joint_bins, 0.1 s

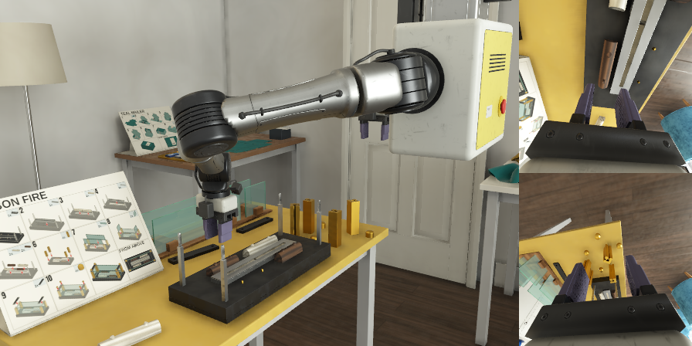R joints 61 82 -65 135 84 -90 -36, 340 -360 1109, 0 0 -100, -100 1 0, 60. L joints 78 55 -108 107 74 -65 -35, 462 295 942, 0 0 -100, -100 2 0, 36. Torso joints 456. Base. Camera -319 1151 1369, 59 -78 -23, -80 -60 -3

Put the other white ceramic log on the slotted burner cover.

128 128 128 128 128 128 128 162 133 138 131 131 133 123 116 118 128 128 128 128
